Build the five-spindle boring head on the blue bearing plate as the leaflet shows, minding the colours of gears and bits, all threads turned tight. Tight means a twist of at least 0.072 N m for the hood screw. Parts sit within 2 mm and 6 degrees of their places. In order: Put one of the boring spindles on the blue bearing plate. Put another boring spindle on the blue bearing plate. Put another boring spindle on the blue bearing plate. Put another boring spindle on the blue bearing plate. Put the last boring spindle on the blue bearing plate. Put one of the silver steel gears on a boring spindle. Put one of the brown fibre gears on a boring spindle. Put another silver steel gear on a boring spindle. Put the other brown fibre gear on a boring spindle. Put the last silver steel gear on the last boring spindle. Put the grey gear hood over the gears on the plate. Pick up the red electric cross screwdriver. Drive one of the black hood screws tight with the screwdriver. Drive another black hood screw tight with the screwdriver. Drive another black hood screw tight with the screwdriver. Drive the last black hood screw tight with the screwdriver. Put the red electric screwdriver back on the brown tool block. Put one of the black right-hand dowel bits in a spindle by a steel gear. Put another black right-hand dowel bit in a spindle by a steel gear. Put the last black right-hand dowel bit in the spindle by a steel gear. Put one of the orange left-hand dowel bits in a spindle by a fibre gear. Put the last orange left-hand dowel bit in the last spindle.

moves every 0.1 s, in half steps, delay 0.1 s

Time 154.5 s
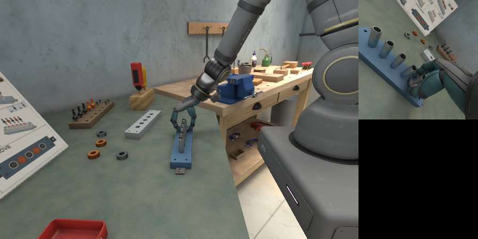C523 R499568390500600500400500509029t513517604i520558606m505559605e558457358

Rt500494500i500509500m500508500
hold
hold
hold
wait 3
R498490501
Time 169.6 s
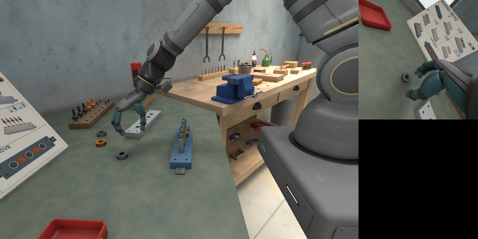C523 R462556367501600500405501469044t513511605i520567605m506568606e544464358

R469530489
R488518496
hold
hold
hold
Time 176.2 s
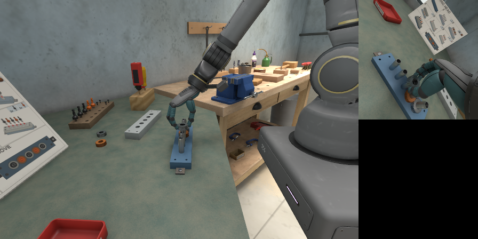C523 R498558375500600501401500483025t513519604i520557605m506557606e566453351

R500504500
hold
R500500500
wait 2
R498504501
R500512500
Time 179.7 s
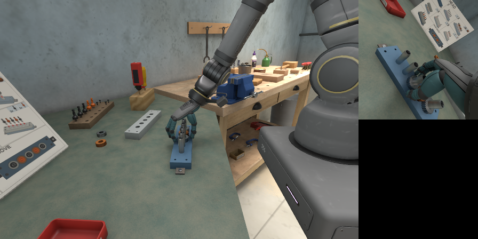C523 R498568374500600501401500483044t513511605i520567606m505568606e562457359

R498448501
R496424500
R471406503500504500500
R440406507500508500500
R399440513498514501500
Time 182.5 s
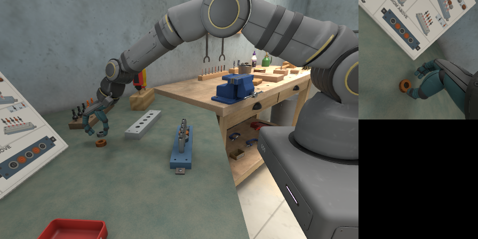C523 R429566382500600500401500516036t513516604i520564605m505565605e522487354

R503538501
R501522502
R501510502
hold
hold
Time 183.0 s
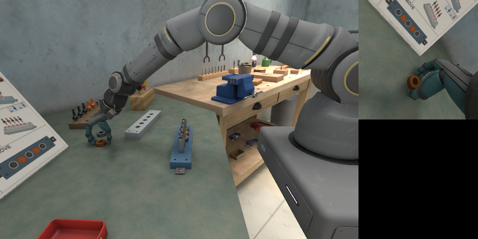C523 R430573382500600500401500516040t513513605i520566606m505566606e520490355

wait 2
Rt500505500i500494500m500494500
hold
Rt500505500i500494500m500494500
Rt500505500i500494500m500494500
Rt500504500i500494500m500494500
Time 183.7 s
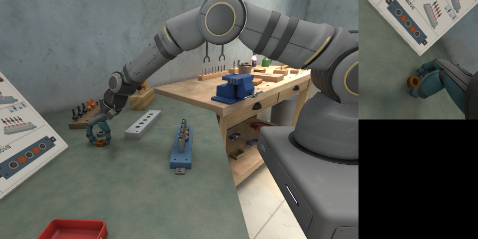C523 R430573382500600500401500516029t513518605i520560606m505560606e520490355

Rt500502500i500496500m500494500
Rt500503499m500499499
Rt501508498i500496498m500498498
Rt501511498m500497498
Rt501510498
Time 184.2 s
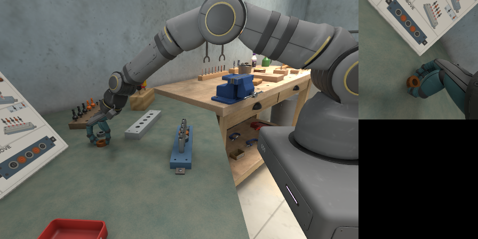C523 R430573382500600500401500516025t513519604i520557606m505556605e520490355

Ri499495499m500496499
hold
Ri499494499
hold
hold
R500492500
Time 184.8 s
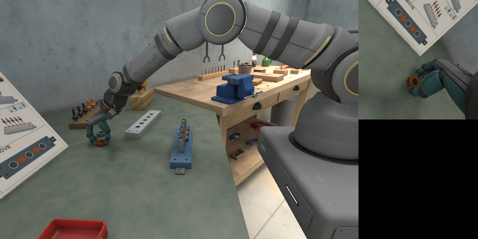C523 R430573382500600500401500516024t513520604i520557605m505556605e520490355

R502484499
R510474498
R522468495
R548462491500496500500
R576460484500490500500
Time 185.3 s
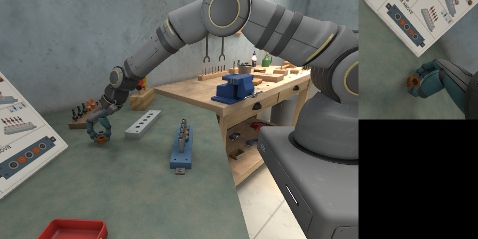C523 R431570381500600500401500516024t513520604i520557605m505556605e522487354

R606458478500484500500
R623458473500480500500
R635458471499480498500
R639458469499480498500
R639460469499480498500
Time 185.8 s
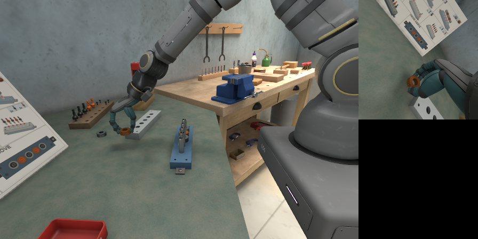C523 R456560376499600501400499504024t513520604i520557605m505556605e540468358

R639460469499478498500
R637460470499480498500
R633464471499480498500
R617474474499482498500
R595486478499484498500
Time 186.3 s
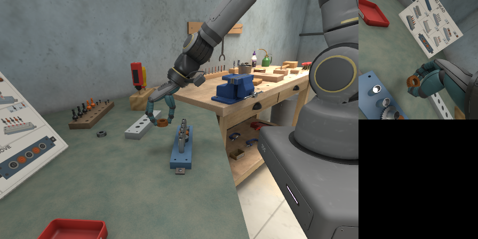C523 R486551369499600501401499489024t513520604i520557605m505556605e565454354

R563500485
R537510491497494499500
R516512498
hold
R501502502499500498500
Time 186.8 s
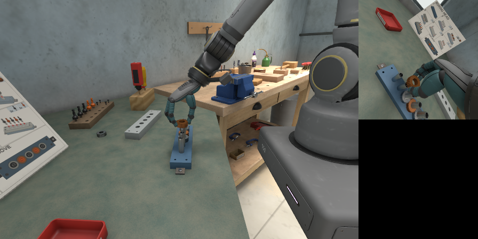C523 R497551366499600501401499483024t513520604i520557605m505556605e571451342

hold
hold
hold
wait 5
R501506497
R501512497
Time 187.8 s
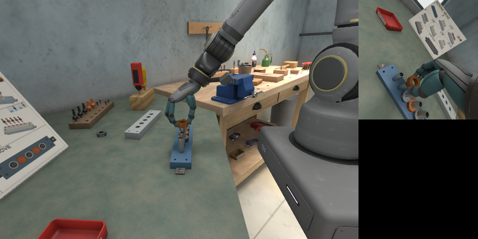C523 R498552367500600500401500483024t513520604i520557605m505556605e571451343

R503518497
R501520497
R499516498
R496514500
R493510503
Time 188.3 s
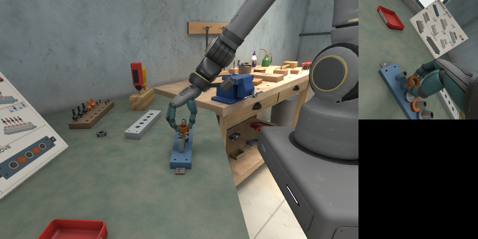C523 R498555366500600500401500483024t513520604i520557605m505556605e570452346

R493510503
R495508504
R498508501
R500506500
R500506500
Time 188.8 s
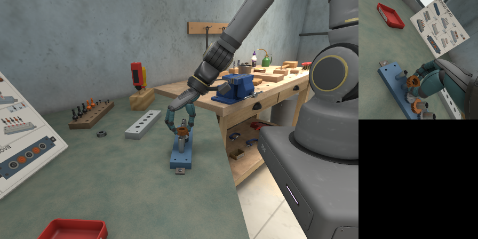C523 R497557366500600500401500483024t513520604i520557605m505556605e569452350

hold
hold
hold
R500506500e494502500
R500512500
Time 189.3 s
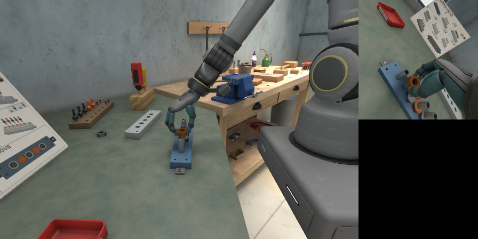C523 R497558366500600500401500483024t513520604i520557605m505556605e569453350

R500522500
R499530503
R499536503
R499538503
R500530500
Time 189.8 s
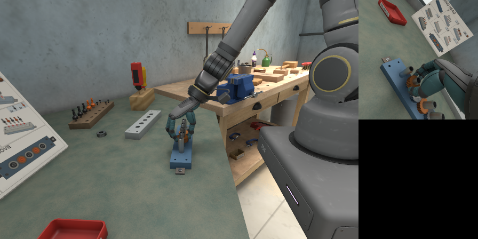C523 R497564366500600500401500483024t513520604i520557605m505556605e567454356

R500520500
R500510500
hold
hold
hold
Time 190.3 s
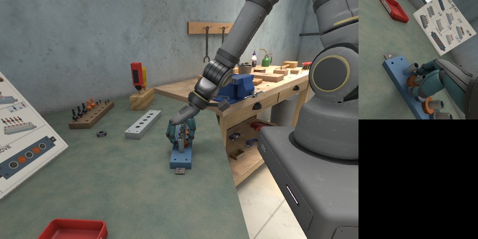C523 R497568366500600500401500483024t513520604i520557605m505556605e566457361

Rt500504499i499497499m500498499
Rt500499500i500499500m500499500
Ri500501500m500501500
Rt500499500i500502500m500502500
Rt500498500i500503500m500503500
Rt500497500i500503500m500503500
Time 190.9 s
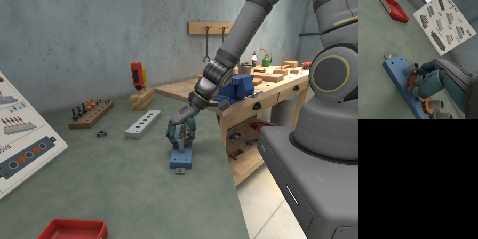C523 R497568366500600500401500483027t513518604i520558606m505557606e566457361

Rt500492500i500508500m500509500
Rt500494500
hold
Rt500499500
hold
hold
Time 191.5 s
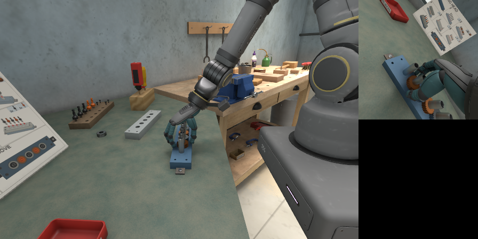C523 R497568366500600500401500483044t512511604i520567605m505567605e566457361

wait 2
R498488501
R498474501
R498448501
R494426502
R474408511503500501500
R446406522504502500500
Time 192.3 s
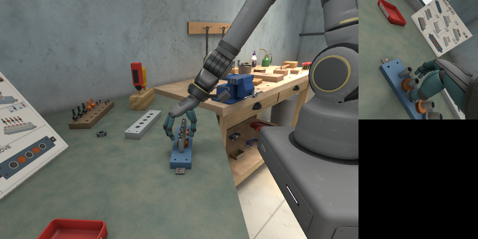C523 R497560366500600501401500483044t512511605i520567605m505567605e568453352

R411436536509502501500
R382476550511504500500
R366508559512504502500
R360522560512504504500
R360526560514504503500
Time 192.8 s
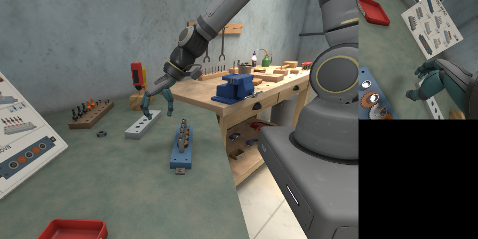C523 R478548375500600507401501485044t512511605i520567605m505567605e562455355

R359526558514504503500
R360526560516504502500
R362526559515504505500
R364526558515504505500
R368526557515504505500
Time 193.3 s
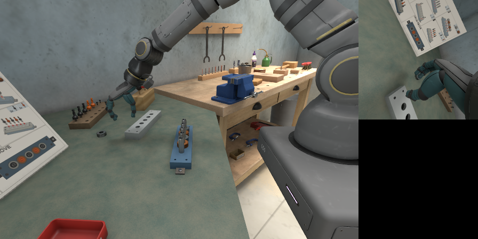C523 R450553387499599516401501487044t512511605i520567605m505567605e538470362

R383530548514504503500
R406532539512504504500
R439532525
R466528516
R485520506
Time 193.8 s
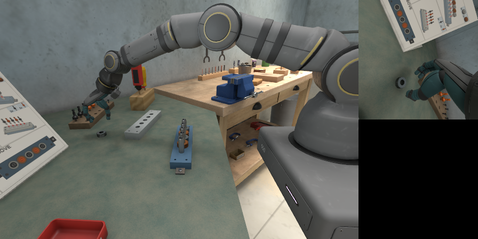C523 R425559398499597525400501491044t512511605i520567605m505567605e521497362

hold
hold
hold
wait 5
R503498501
hold
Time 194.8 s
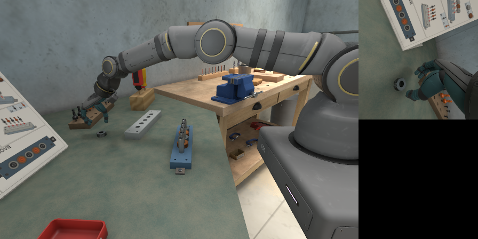C523 R422562399498597526400500491044t512511605i520567605m505567605e520501363

hold
hold
R502510499t500501500
R506522498t501506500i500497500m500497500
R507540497t500502500i500498500m500498500
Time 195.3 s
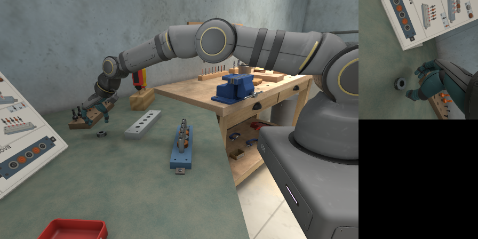C523 R422563399498597526400500491043t512511605i520567605m505567605e520501363

R507550497t500504500i500498500m500498500
R506548498t500499500i500500499m501500500
R504540500i500501500
R501520502i500501500m500501500
hold
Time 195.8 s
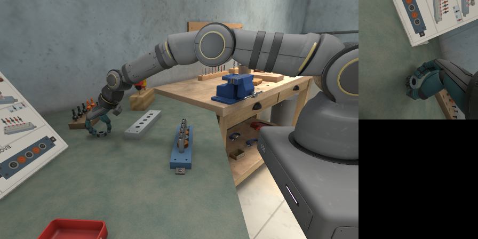C523 R423572399498597526400500491039t513514605i520565605m506565605e519503363

R500500500
hold
hold
Rt500503500i500497500m500497500
Rt500505500i500495500m500495500
Rt500505500i500495500m500495500
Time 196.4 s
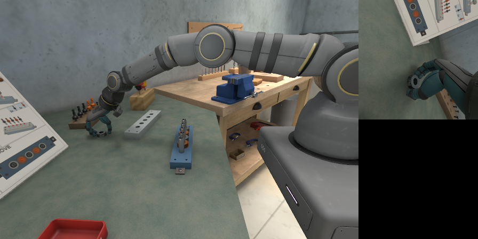C523 R423573399498597526400500491039t513514605i520565605m505565605e519504363

Rt500505500i500495500m500495500
Rt500504500i500495500m500495500
Rt500504500i500495500m500495500
Rt500499500i500499500m500494500
Rt500503499i500499499m500499499
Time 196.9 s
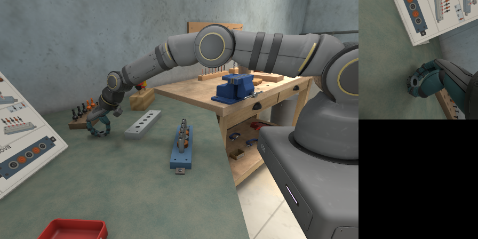C523 R423573399498597526400500491027t513519605i520559606m505558606e519504363

Rt501508498i499497499m500498498
Rt501511498i499496499m500498498
Rt500509498
hold
hold
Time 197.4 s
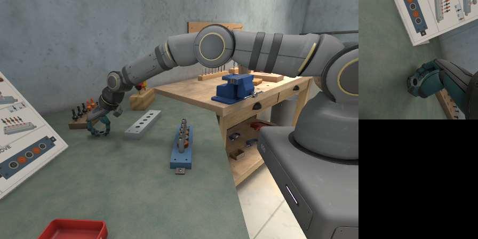C523 R423573399498597526400500491025t513520604i520558605m505557605e519504363

R500492500m500496499
R502484499
R509474496
R521468489500502500500
R544462475500510500500
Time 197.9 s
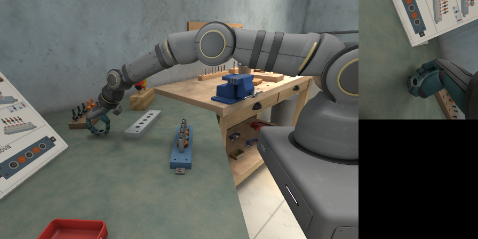C523 R423572399498597526400500491025t513521604i520558605m505557605e520501363

R568462459500520500500
R595462446500530500500
R613464438500534500500
R624464434499536498500
R628464432499536498500
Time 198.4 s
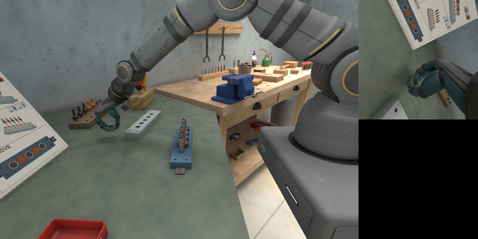C523 R439563390501596526400499506025t513521604i520558605m505557605e527478353

R628464432499536498500
R626464433499536498500
R620464435499536498500
R616466435501534497500
R613466438501534497500
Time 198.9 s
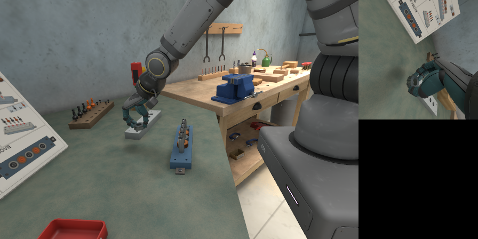C523 R465556376506597525404499529025t513520604i520558605m505557605e543462327

R611468439501534497500e603496397
R603472445499532498500e600506411
R590482450501530497500e589514422
R565494463502522499500
R540506477
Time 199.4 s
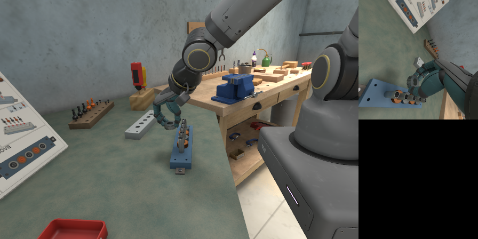C523 R491550361513597521416500554025t513520604i520558605m505557605e564461305

R519510492
hold
R498500501499500498500
R498498501
hold
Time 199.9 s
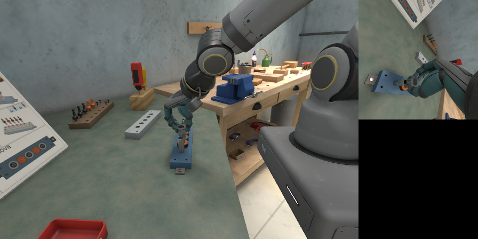C523 R497551358515597522419499558025t513520604i520558605m505557605e569462301

hold
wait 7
R496500502
hold
hold
hold
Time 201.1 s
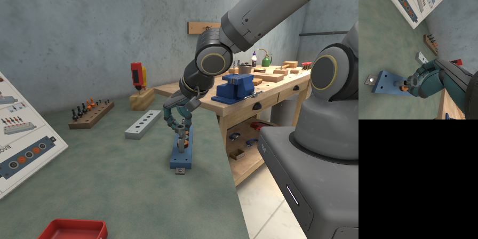C523 R497551358515596521419500558025t513520604i520558605m505557605e568462301

R500508496
R499514492
R499520492
R498520496
R499516503
R497514508
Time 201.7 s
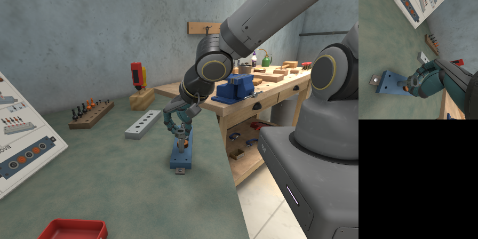C523 R497554357515596521419500558025t513520604i520558605m505557605e567464300

R497510510
R497508510
R499508507
R500508504
R499508503
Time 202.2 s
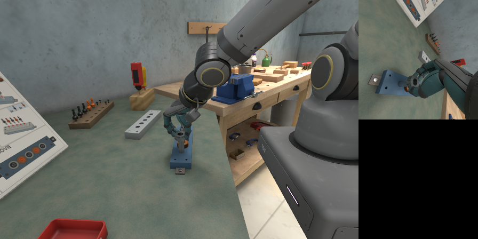C523 R496556358515596521419500558025t513520604i520558605m505557605e564464300

R500506500
hold
hold
R498500501
hold
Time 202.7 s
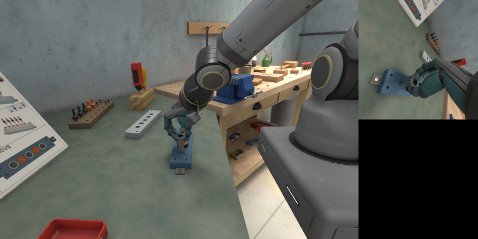C523 R496558358515596521419500558025t513520604i520558605m505557605e563464300

hold
hold
R499504503
R501512502
R501522502
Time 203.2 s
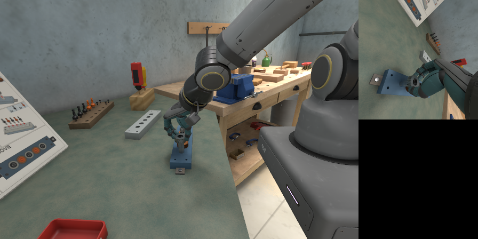C523 R496558358515597521419500558025t513520604i520558605m505557605e563464300

R501530502
R499536503
R499536503
R499530503
R500520500
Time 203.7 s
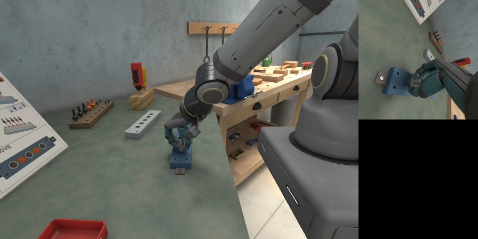C523 R496566358515596522419500558025t513520604i520558605m505557605e558467299

R501510502
hold
Rt501507499i500495499
hold
R498500501
